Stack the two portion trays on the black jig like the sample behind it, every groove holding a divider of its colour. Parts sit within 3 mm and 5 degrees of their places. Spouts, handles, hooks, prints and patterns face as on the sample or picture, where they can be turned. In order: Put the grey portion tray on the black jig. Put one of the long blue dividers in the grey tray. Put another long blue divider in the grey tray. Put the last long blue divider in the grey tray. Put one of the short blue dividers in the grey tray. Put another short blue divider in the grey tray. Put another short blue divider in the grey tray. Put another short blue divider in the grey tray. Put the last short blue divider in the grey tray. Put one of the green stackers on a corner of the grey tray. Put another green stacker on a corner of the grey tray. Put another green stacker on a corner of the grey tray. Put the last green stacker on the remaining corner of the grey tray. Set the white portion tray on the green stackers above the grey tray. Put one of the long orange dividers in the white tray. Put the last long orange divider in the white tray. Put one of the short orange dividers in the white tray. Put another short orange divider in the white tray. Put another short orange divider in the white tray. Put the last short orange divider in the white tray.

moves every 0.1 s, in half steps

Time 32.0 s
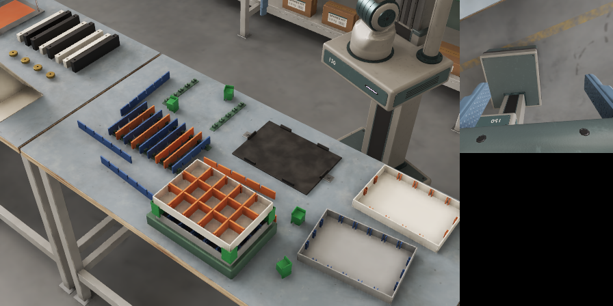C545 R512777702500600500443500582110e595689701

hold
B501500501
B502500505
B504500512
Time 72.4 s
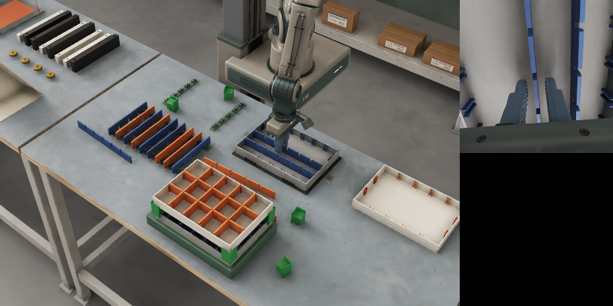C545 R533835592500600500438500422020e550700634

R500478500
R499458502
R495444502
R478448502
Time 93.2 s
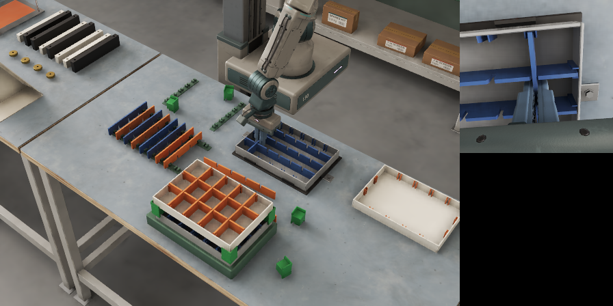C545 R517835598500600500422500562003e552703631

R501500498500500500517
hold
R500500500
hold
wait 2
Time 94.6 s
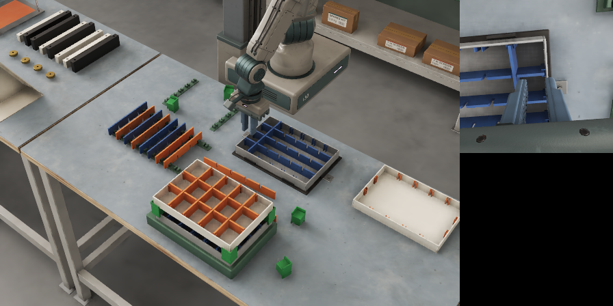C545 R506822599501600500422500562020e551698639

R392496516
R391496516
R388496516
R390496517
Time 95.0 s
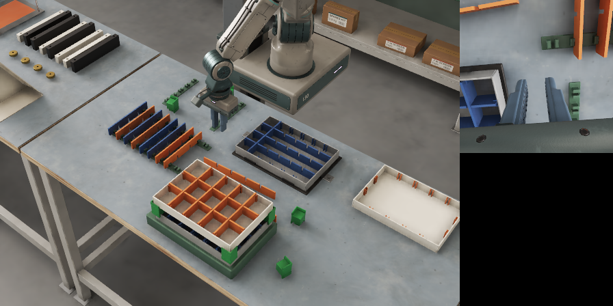C545 R483821602501600500422501562020e539701634

R388496516e443526471
R391496516
R392496516
R398498515
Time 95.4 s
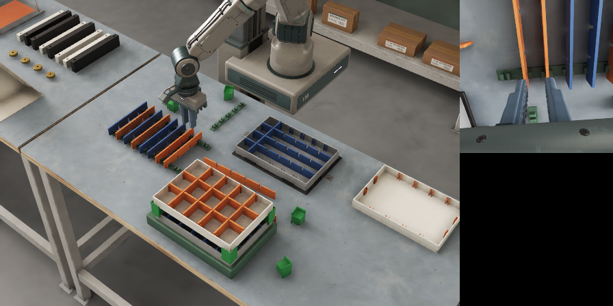C545 R460820605501600500422501562020e526707628

R415506512
R437516508
R466524505
R485526503
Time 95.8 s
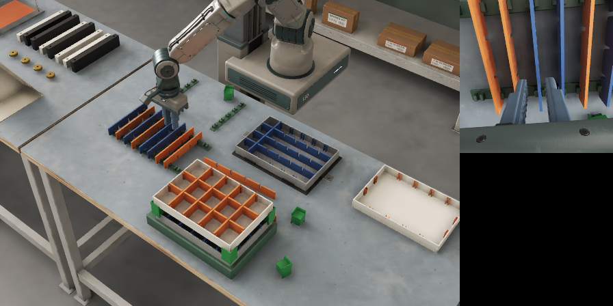C545 R449824606501600500422501562020e516712625

R496520500
R498510499
hold
hold
R503506499
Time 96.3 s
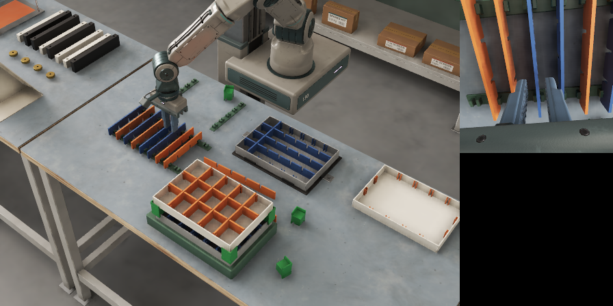C545 R448826606501600500422501562020e515714624

R503514499
R501524498499500497500
R501532498
R501536498
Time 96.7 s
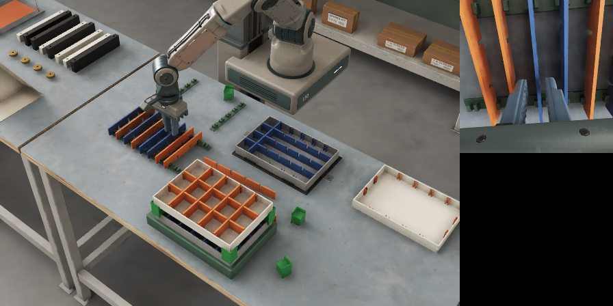C545 R448831606502600499422502562020e513716623

R500534500
R500528500
R500518500
R500510500
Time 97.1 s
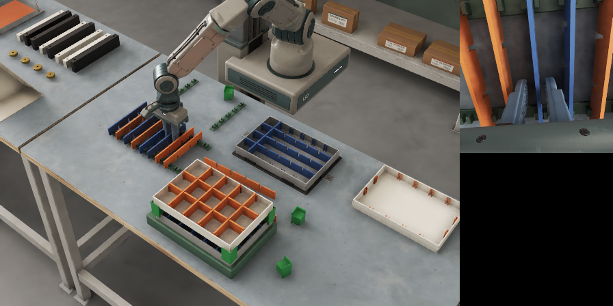C545 R449837605502600499422502562020e511719621

hold
hold
R500498500498500499480
hold
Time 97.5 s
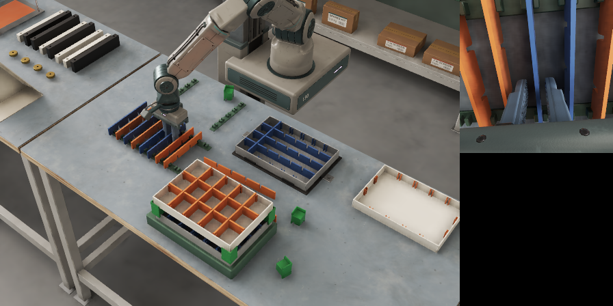C545 R448837605502600499422502562020e510719621

R500500500500500500500
hold
R503500499
hold
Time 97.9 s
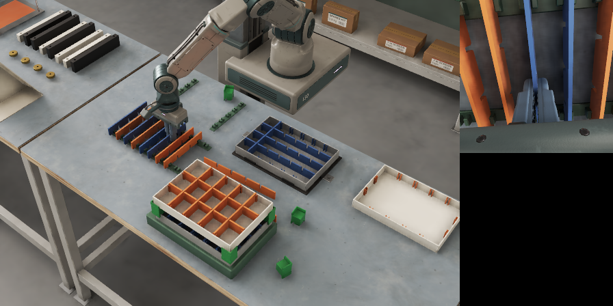C545 R448837606502600499422502562003e510719621

hold
R503492499
R503484499
R503474499
R504466497
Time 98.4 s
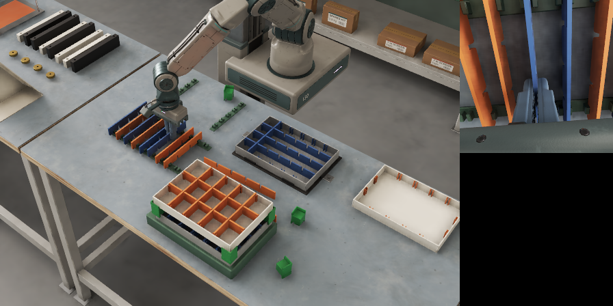C545 R448834606502600499422502562003e511717622

R506452497
R512442499
R535450498
R563468496
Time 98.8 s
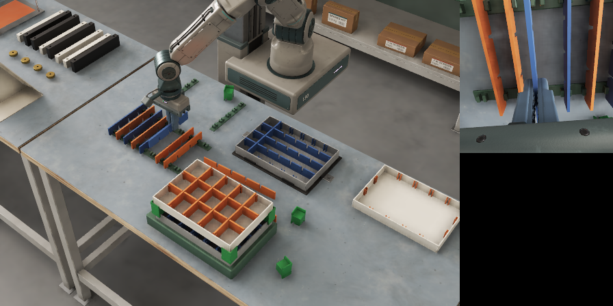C545 R452824605502600499422502562003e517711626

R590484492e566466516
R604490491e574466518
R613494491
R616494490
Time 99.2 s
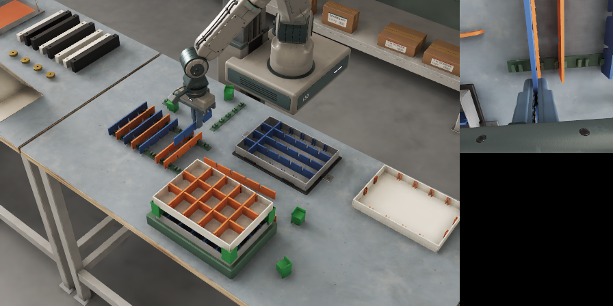C545 R472821604502600499422502562003e531704631

R616494490
R614494489502500501500
R616494490
R616492490
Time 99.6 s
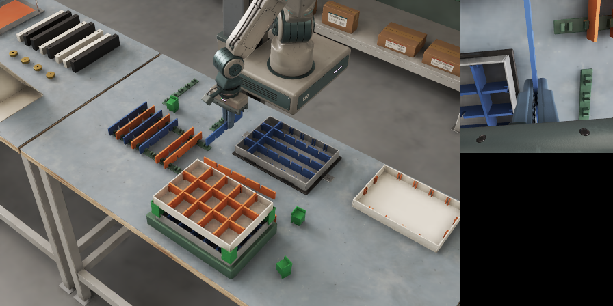C545 R496820602501600500422501562003e545698638

R614492489
R614492489
R609494489
R601496492
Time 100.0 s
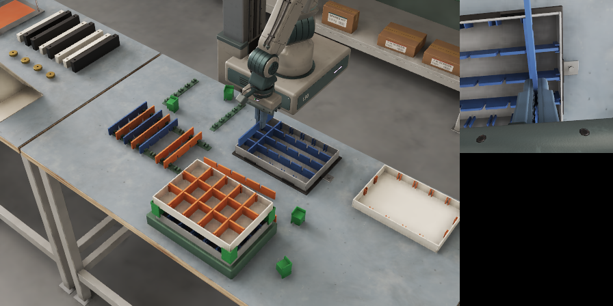C545 R520819601500600500422500562003e555694647

R578508493500500500500
R555522494
R529526497
R512524499
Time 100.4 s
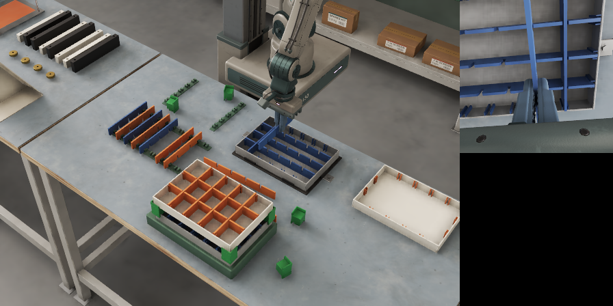C545 R532822600500600500422500562003e560695648

R502516501
hold
hold
R500500500
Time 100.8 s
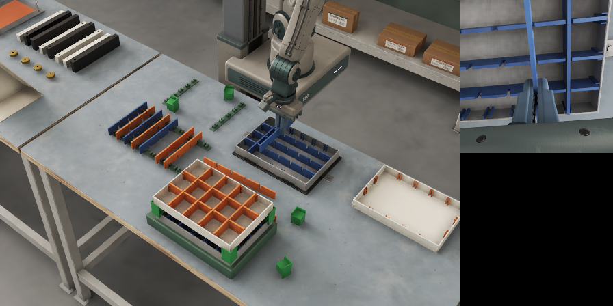C545 R532824600500600500422500562003e560696646

hold
hold
R500506500
R498512499
R498516499
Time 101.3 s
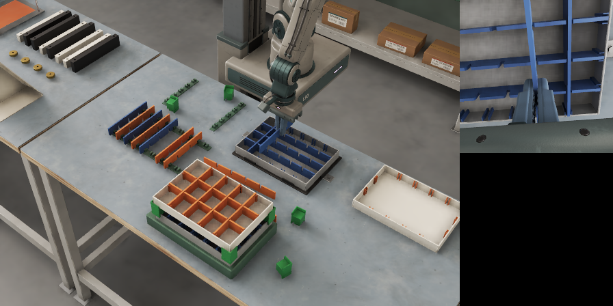C545 R532825600500600500422500562003e560696645

R500516500
R499516502
R500516500
R500520500
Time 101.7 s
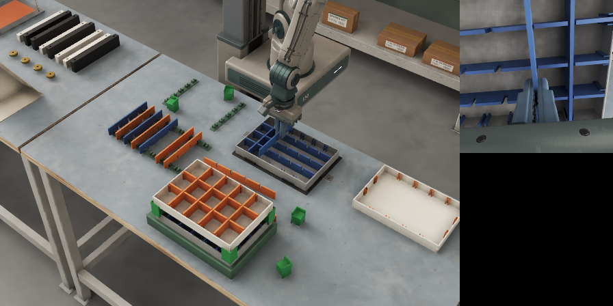C545 R532829600500600500422500562003e560698641

R500522500
R500524500
R500522500
R500518500
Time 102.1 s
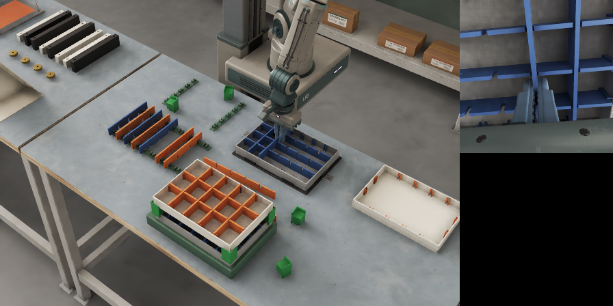C545 R532834600500600500422500562003e560700637

R500514500
R501508498
hold
hold
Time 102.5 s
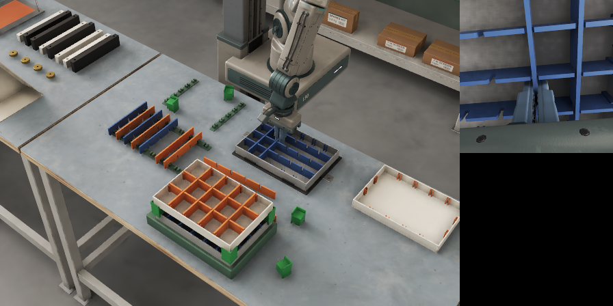C545 R532835600500600500422500562003e559701635

R500502500500500500517
hold
hold
hold
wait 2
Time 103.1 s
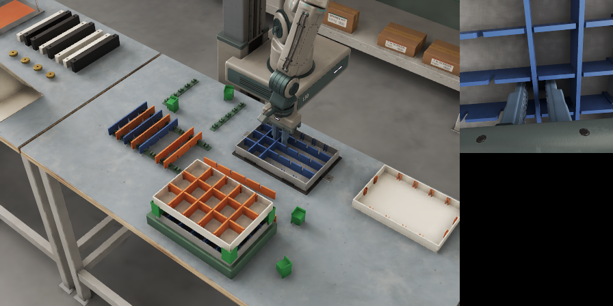C545 R532836600501600500422500562020e559701635

R500490500
R500476500
R498456499
R495444502
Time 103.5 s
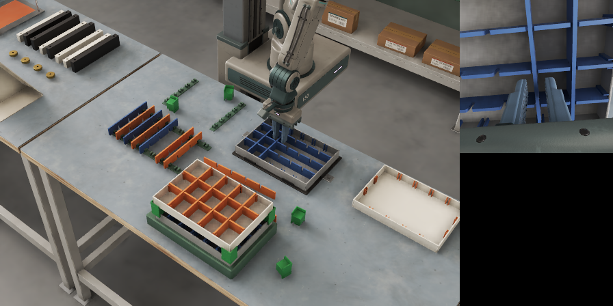C545 R532829600500600500422500562020e560699639

R478446504
R456460507
R427478510e475496501
R408492513
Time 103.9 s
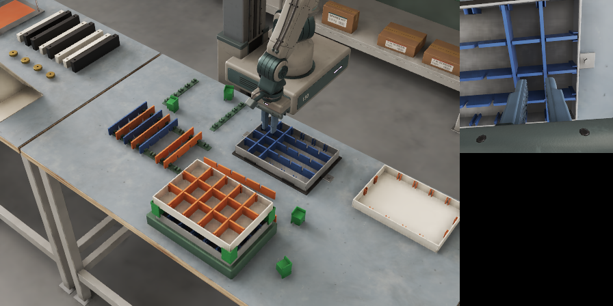C545 R521822601501600500422500562020e556695645

R395498516
R390498517
R390496517
R391496516
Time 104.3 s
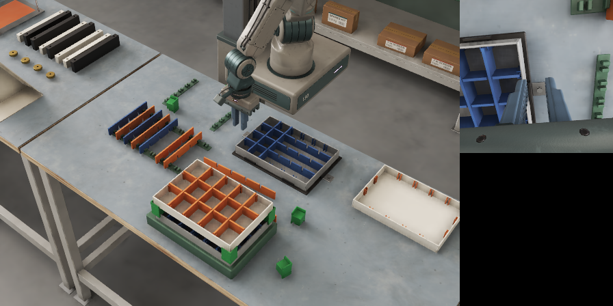C545 R499822604501600500422501562020e547697640

R391498516
R390498517
R390496517
R390496517
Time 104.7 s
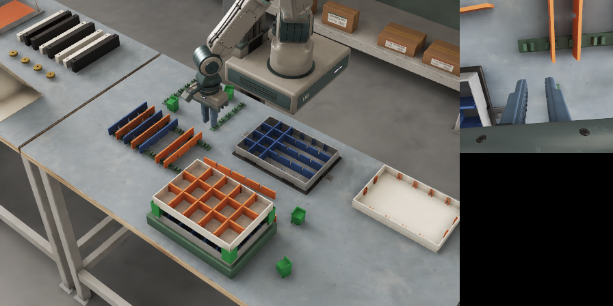C545 R475821607501600500422501562020e535701634

R391496516
R391496516
R393496515
R400498516e441536479
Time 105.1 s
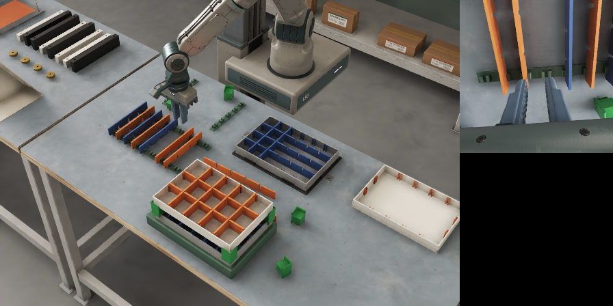C545 R456820609501600500422501562020e521707630

R417508513e447536480
R439518509e455532486
R466524505
R486526502
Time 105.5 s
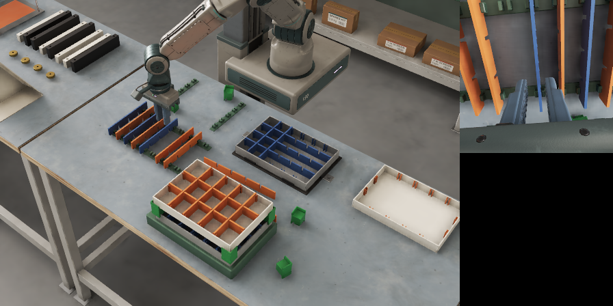C545 R442824611501600500422501562020e512714626

R496520500
hold
R500504500
hold
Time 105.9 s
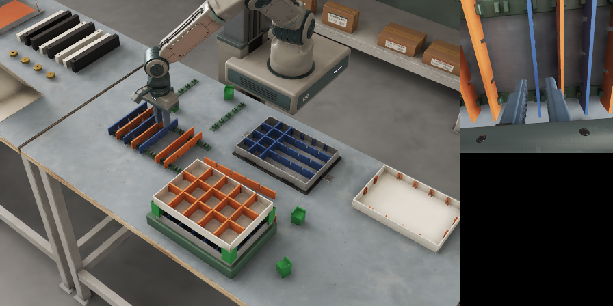C545 R441826611501600500422501562020e510715626

hold
hold
R503504499
R503512499
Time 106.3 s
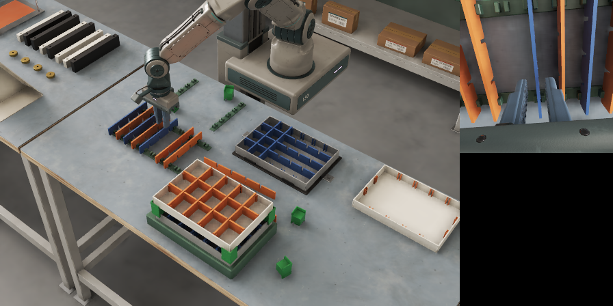C545 R442827611501600500422501562020e510715626

R501524498499500497500
R501532498
R500536500498500499500
R500534500
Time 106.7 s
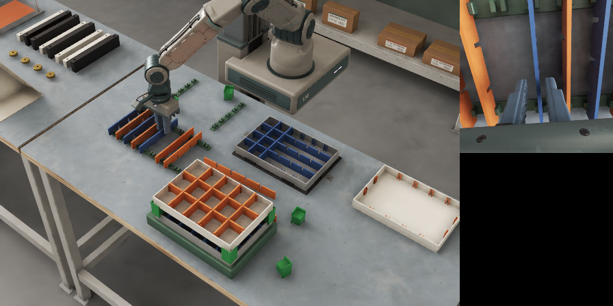C545 R442834611502600499422502562020e507718624

R500526500
R500520500
hold
hold
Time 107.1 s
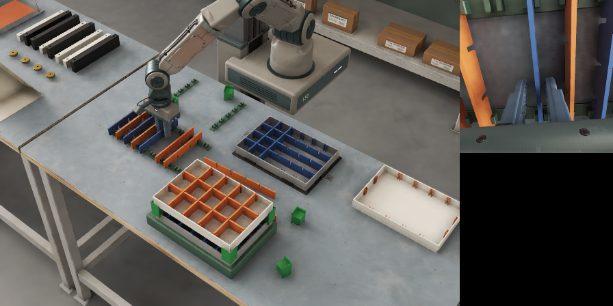C545 R442837611502600499422502562020e506720623

hold
R500500500500500500480
hold
hold
hold
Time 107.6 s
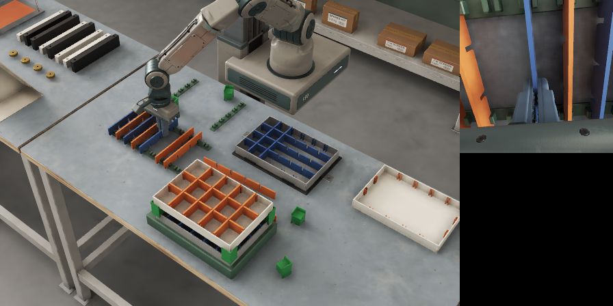C545 R442837611502600499422502562003e506720623

hold
hold
R501492498
R501484498
R501476498
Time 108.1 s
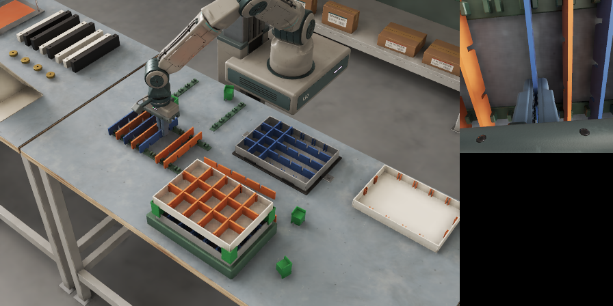C545 R441836611502600499422502562003e506719624

R503470499
R505456498
R509444500
R527450496
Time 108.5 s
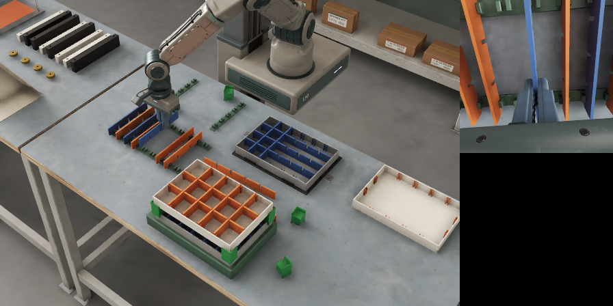C545 R443827611502600499422502562003e510715626

R550466490
R578482484
R595490482
R605494480
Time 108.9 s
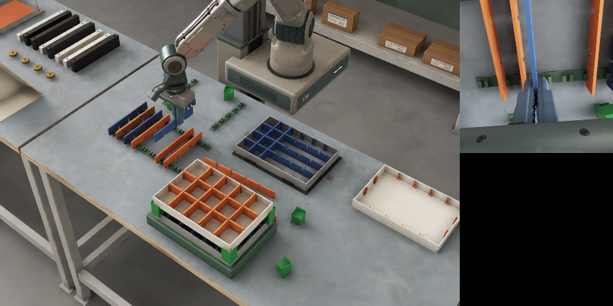C545 R457822608502600499422502562003e521708629

R608494479
R609496477
R609496477e570476518
R608496479
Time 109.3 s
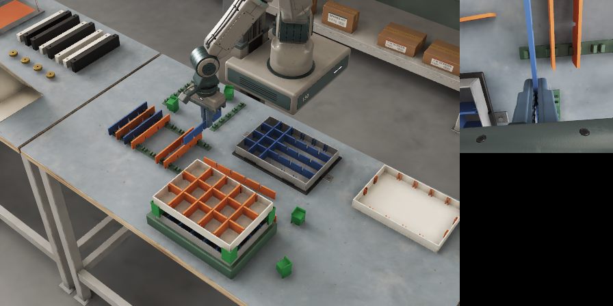C545 R479821604501600499422502562003e535701634

R608494479
R608494479
R609494477502500501500
R610494478
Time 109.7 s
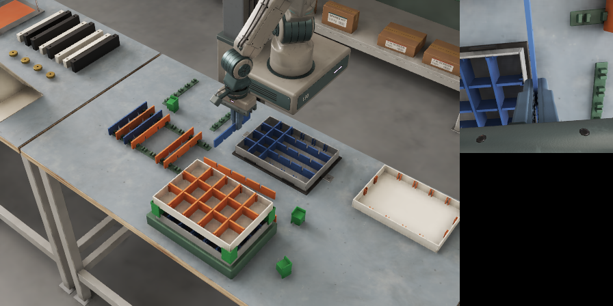C545 R502820600501600500422501562003e548697640

R610494478
R608494479
R606496478
R600496480
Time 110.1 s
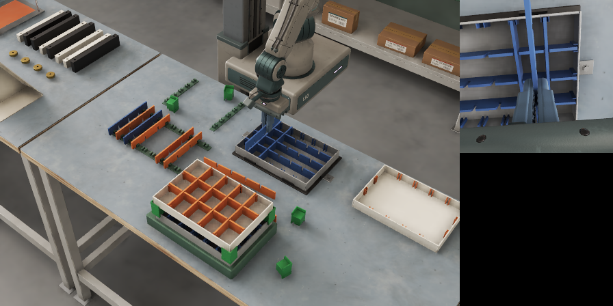C545 R525819596500600500422500562003e558695646

R591498482
R568510486
R546524490
R523528494
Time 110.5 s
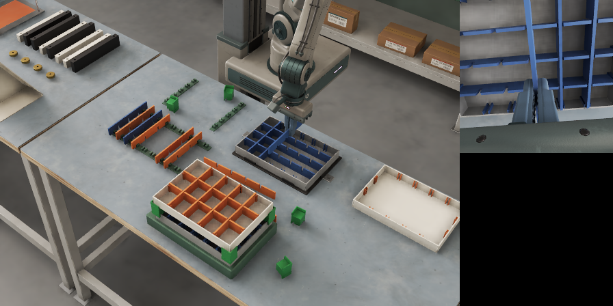C545 R540821594500600500422500562003e564696646

R508522497
R502514501
hold
R500502500
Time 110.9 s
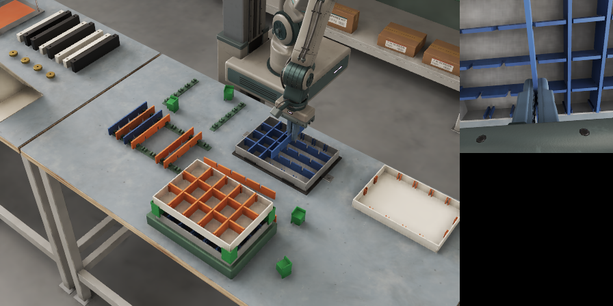C545 R541824593501600500422500562003e565698644

hold
hold
hold
R499504502
R497510501
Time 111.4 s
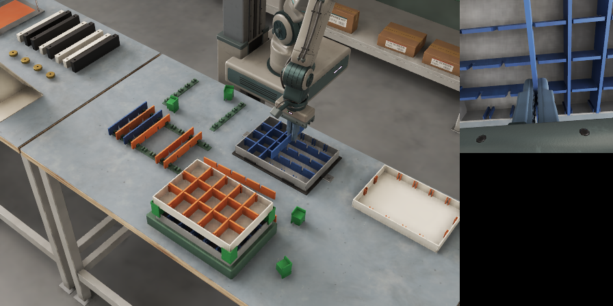C545 R541825593501600500422500562003e565698644

R498516499
R500516500
R500516500
R500516500
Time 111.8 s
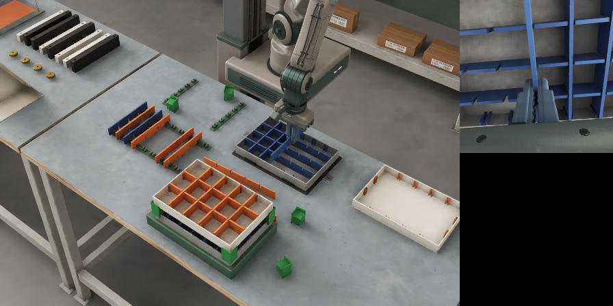C545 R540828593501600500422500562003e565699641

R500520500
R500522500
R500524500
R500522500
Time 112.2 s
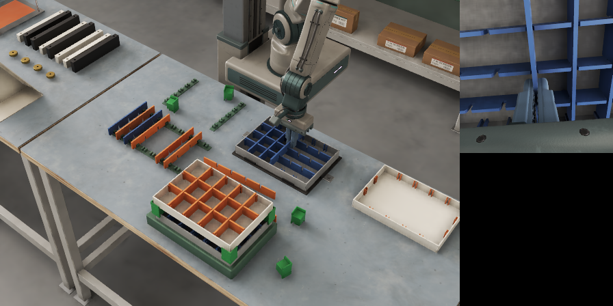C545 R541832593501600500422500562003e565701637

R500518500
R501514498
R500508500
hold
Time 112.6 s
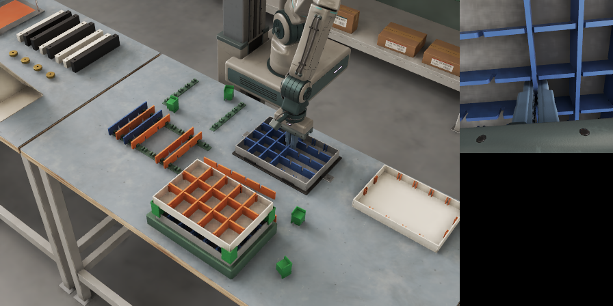C545 R541835593501600500422500562003e565703634

hold
R500500500500500500517
hold
hold
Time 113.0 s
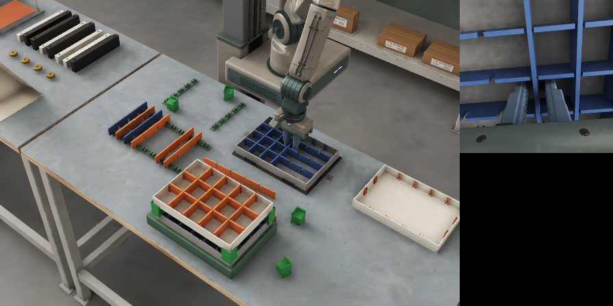C545 R541835593501600500422501562020e564703634

hold
hold
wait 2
R500490500
R500478500
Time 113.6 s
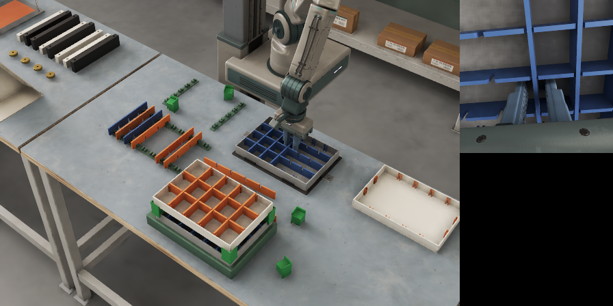C545 R541835593501600500422500562020e565702635

R500458500
R495444502
R476446508
R455460513
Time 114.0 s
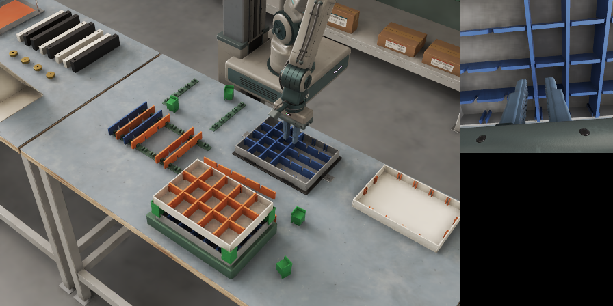C545 R539825594501600500422501562020e563698643

R429480520e474490507
R408492525
R395498529
R392498530
